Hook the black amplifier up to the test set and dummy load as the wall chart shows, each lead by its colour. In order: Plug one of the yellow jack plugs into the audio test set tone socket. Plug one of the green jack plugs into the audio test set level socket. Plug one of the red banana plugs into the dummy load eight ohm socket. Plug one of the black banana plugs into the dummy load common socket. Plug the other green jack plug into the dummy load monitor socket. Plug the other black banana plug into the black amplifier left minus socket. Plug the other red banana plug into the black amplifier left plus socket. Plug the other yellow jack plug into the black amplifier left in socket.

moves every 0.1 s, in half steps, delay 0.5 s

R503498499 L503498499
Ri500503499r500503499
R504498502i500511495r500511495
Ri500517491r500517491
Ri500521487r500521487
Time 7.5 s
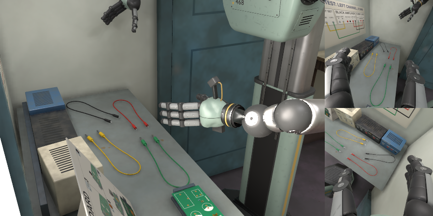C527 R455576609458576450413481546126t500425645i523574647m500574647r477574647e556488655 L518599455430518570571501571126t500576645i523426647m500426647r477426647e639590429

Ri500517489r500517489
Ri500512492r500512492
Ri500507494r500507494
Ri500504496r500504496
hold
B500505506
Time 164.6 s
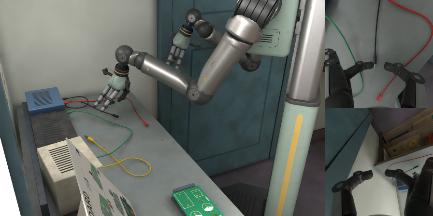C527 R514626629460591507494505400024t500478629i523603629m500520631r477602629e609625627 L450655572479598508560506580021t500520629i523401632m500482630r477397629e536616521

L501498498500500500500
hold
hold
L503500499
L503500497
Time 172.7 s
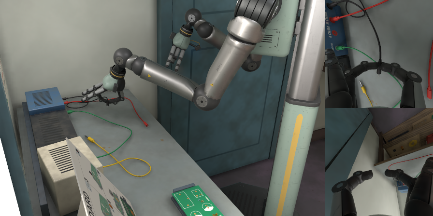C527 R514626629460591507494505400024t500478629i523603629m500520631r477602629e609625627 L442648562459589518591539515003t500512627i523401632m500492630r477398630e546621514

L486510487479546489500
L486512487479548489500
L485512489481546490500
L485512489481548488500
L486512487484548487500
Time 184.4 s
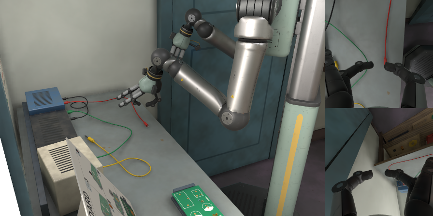C527 R514626629460591507494505400024t500478629i523603629m500520631r477602629e609625627 L482650554469594513590525535022t500521629i523398629m500481631r477399630e563626490

L499508502497500492500
L503500499499500497500
L501498498
hold
hold
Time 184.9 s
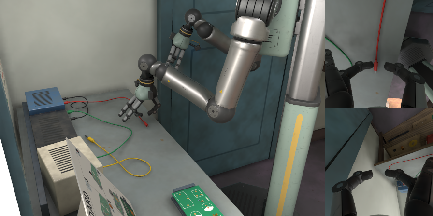C527 R514626630460591507494505400024t500478629i523603629m500520631r477602629e609625627 L483662556495600499590505543022t500521629i523398629m500481631r477399630e553624501

hold
L501498498
L500498496
L501500494
L502502490
L502502490
L502500490
L500500489
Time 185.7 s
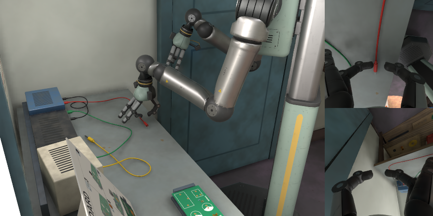C527 R514626629460591507494505400024t500478629i523603629m500520631r477602629e609625627 L483663556496600499590504543022t500521629i523398629m500481631r477399630e552624502

L501502487
L500502489
L502500490
L501502492
L501506494
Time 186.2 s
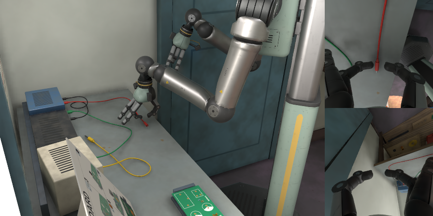C527 R514626629460591507494505400024t500478629i523603629m500520631r477602629e609625627 L483663554496600499590504543022t500521629i523398629m500481631r477399630e554625501

L502508496
L503508499
L503510499
L503510499
L503510499
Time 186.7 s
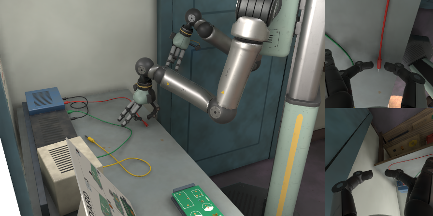C527 R514626629460591507494505400024t500478629i523603629m500520631r477602629e609625627 L482664551496600499590504543022t500521629i523398629m500481631r477399630e555625500

L502508501
L500508500
L500508500
L501510498
L503510499
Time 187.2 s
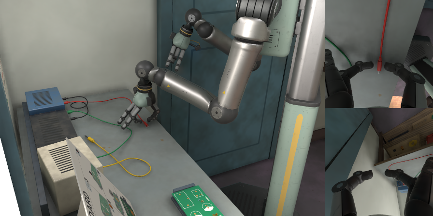C527 R514626629460591507494505400024t500478629i523603629m500520631r477602629e609625627 L483667551496600499590504543022t500521629i523398629m500481631r477399630e556625500

L501498498
L501496498t500500501
hold
hold
hold
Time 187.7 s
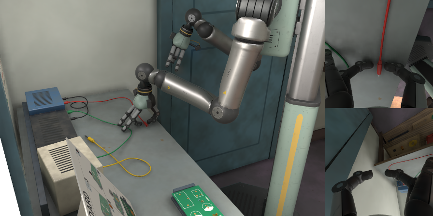C527 R514625629460591507494505400024t500478629i523603629m500520631r477602629e609625627 L483669551496600499590504542022t500520628i523398629m500481631r477399630e557625501

hold
L500500500
L500502500
hold
L503502499
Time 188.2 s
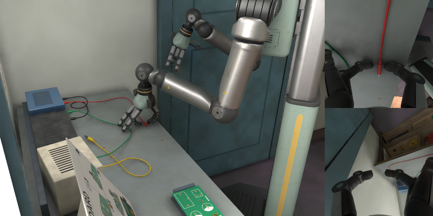C527 R514625629460591507494505400024t500478629i523603629m500520631r477602629e609625627 L483669551497600499590504543021t500520629i523398629m500481631r477399630e557625500

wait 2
Lt500499501m500502500
Lt500496501m500505500
hold
Lm500505500
Lt500497500m500505500
Lt500497500m500505500
Lm500505500
Lt500497501m500505500
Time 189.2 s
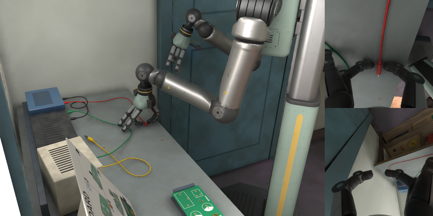C527 R514626629460591507494505400024t500478629i523603629m500520631r477602629e609625627 L483669551497600499590504543017t500518629i523398629m500484631r477399630e557625501

Lt500498499i500501500m500505497r500499499
Lt500492495i500505504m500515490r500502501
L501502498t500486490i500506505m500523481r500505504
Lt500484489i500506505m500524480r500507505
Lt500483489i500506505m500525481r500506504
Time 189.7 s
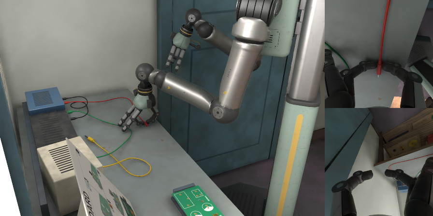C527 R514626629460591507494505400024t500478629i523603629m500520631r477602629e609625627 L483669551496600499590504543008t500515629i523398629m500490631r477399630e557625501

Lt500484490i500506505r500506504
Lt500484490i500506505
Lt500484490i500506505m500526480r500504503
hold
Li500494494r500496497
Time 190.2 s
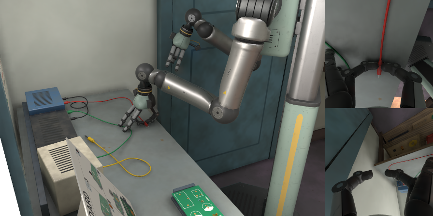C527 R514625629460591507494505400024t500478629i523603629m500520631r477602629e609625627 L482669551496600498590505543003t500513627i523402633m500492629r477405636e556625500

Li500494495r500489491
Lr500488490
Li500494495r500488489
Li500496496r500496496
Lr500502502
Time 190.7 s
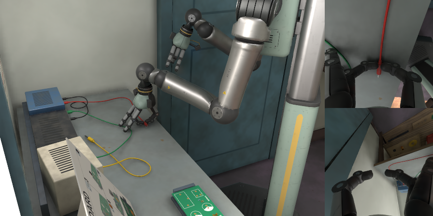C527 R514626629460591507494505400024t500478629i523603629m500520631r477602629e609625627 L482669551495600498590506543003t500513628i523404635m500492630r477407637e556625500

Li500497497r500504503
hold
hold
hold
L503492499
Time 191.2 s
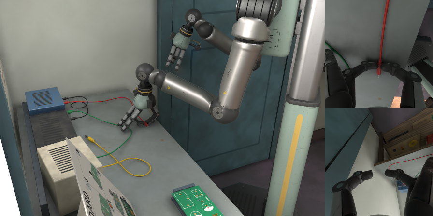C527 R514626629460591507494505400024t500478629i523603629m500520631r477602629e609625627 L483670551496600499590504543003t500513627i523399630m500492630r477398630e557625500

L501480498
L496462498503504503500
L493450497503510508500
L483446495506520516500
L475444494510528524500
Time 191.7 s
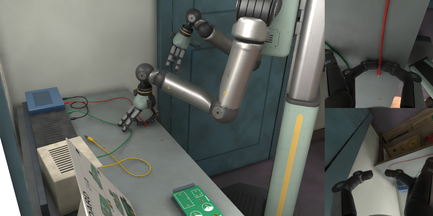C527 R514626629460591507494505400024t500478629i523603629m500520631r477602629e609625627 L483669551497600499590504543003t500513628i523397629m500492630r477401631e556625500

L469446491508532532500
L465450491507536535500
L463452491506538537500
L461454490504538536500
L456464490497540533500
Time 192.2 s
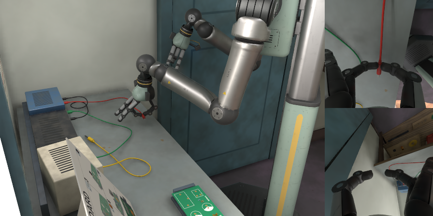C527 R514626629460591507494505400024t500478629i523603629m500520631r477602629e609625627 L478656550485599505595513530003t500513628i523397629m500492630r477400631e557625498

L454474491487542529500
L449486491481542524500
L446494490475544518500
L446500490474546511500
L447506491474544504500
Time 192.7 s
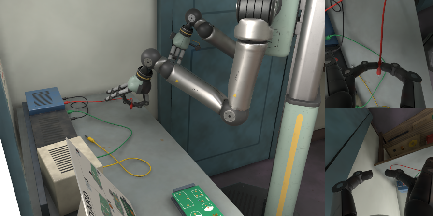C527 R514625629460591507494505400024t500478629i523603629m500520631r477602629e609625627 L467644548458589519590543495003t500512628i523397629m500492630r477400631e566627501

L449514491476542496500
L451520492479542489500
L453526493481542479500
L455532494483540473500
L454532491486538472500
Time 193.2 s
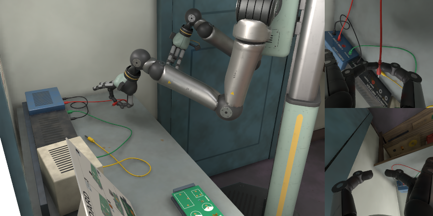C527 R514626629460591507494505400024t500478629i523603629m500520631r477602629e609625627 L452643546455587518572548449003t500512628i523397629m500492630r477400631e559625509

L455532489489536474500
L453530487493528480500
L453530482497520488500
L458526480498510495500
L466518483499504497500
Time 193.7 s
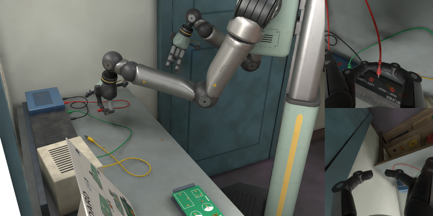C527 R514626629460591507494505400024t500478629i523603629m500520631r477602629e609625627 L439651544480597516552524418003t500512628i523397629m500492630r477400631e537617519

L477510488
L484502491
L493498497
L498498499
L501498498
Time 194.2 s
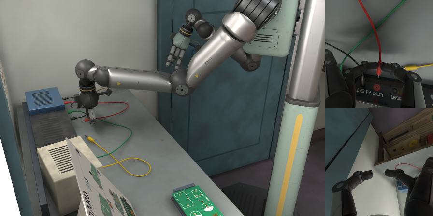C527 R514625629460591507494505400024t500478629i523603629m500520631r477602629e609625627 L427659540495599514540515410003t500513628i523397629m500492630r477400631e519606517

hold
hold
hold
L502498501
hold
hold
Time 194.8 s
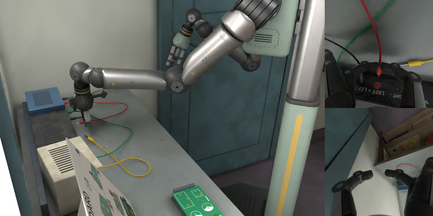C527 R514626629460591507494505400024t500478629i523603629m500520631r477602629e609625627 L424660538495599514540515410003t500512628i523397629m500492630r477400631e517604516

hold
L501498498
L499498497
L496496498499500502500
L493496497
L491496496
L491496496
L493498497
L493498495
L493496495501500503500
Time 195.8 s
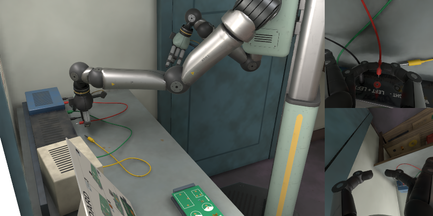C527 R514626629460591507494505400024t500478629i523603629m500520631r477602629e609625627 L423660538494599514540515410003t500513628i523397629m500492630r477400631e516604516

L491496496
L491498496502500501500
L491496496504500502500
L493498495504500502500
L493498495505502504500
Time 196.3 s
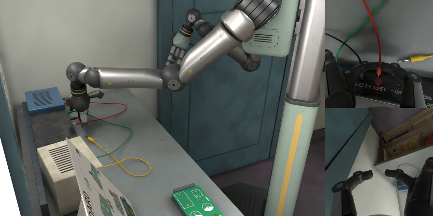C527 R514626629460591507494505400024t500478629i523603629m500520631r477602629e609625627 L421660537494599514540515410003t500513628i523397629m500492630r477400631e514602515

L493498495507504505500
L493498495507506505500
L492496494505506504500
L494498498503504503500
L503498499500500500500
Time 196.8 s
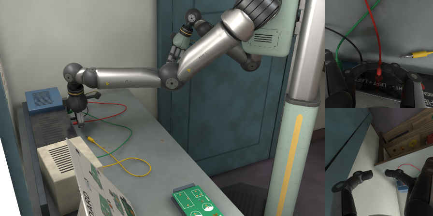C527 R514625629460591507494505400024t500478629i523603629m500520631r477602629e609625627 L418660536492598517540518410003t500513628i523397629m500492630r477400631e512600515

L503498499
hold
hold
hold
hold
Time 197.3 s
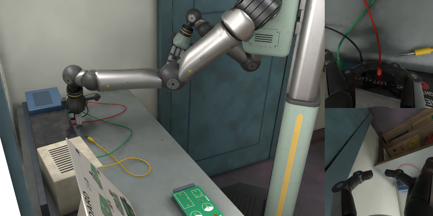C527 R514625629460591507494505400024t500478629i523603629m500520631r477602629e609625627 L417660535490597521535524409003t500513628i523397629m500492630r477400631e513601515

L500498500502500501500
L498498499515496506500
L496498498528494512500
L495498496526492522500
L495498496515490530500
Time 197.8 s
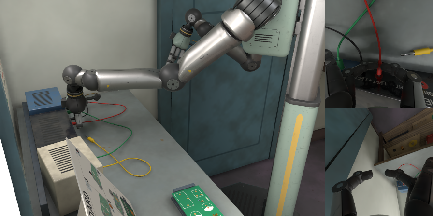C527 R514625629460591507494505400024t500478629i523603629m500520631r477602629e609625627 L417660535490597521536523409003t500513628i523397629m500492630r477400631e512601515

L495498496512488533500
L493496495509488534500
L492496492495488528500
L490494493476488520500
L490492493469488517500
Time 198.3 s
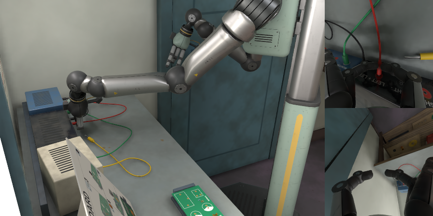C527 R514625629460591507494505400024t500478629i523603629m500520631r477602629e609625627 L416660536478591535536541416003t500512628i523397629m500492630r477400631e518605517

L490492493466488518500
L488492493466490518500
L488492493466492518500
L488492493466496509500
L488492493468500499500r500506505
